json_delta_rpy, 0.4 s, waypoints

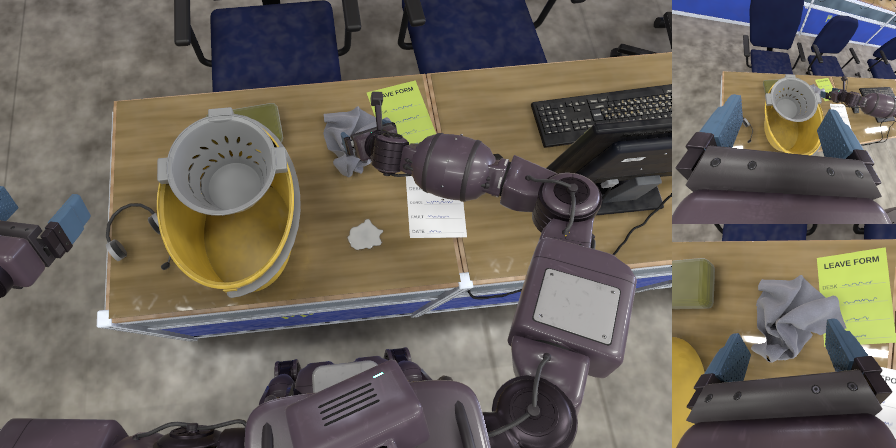R 754 -101 905, 66 16 -73, 24 -97 0, 94. L 462 382 1352, 85 -26 -46, -24 -96 10, 94. Camera 235 33 1902, 29 -4 -96, -11 -99 1

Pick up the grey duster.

{"right": {"position": {"x": 42.6, "y": 21.6, "z": -105.3}, "rotation": {"roll": -0.4, "pitch": 0.6, "yaw": 1.0}}, "left": {"position": {"x": -0.1, "y": -0.1, "z": 0.1}}}
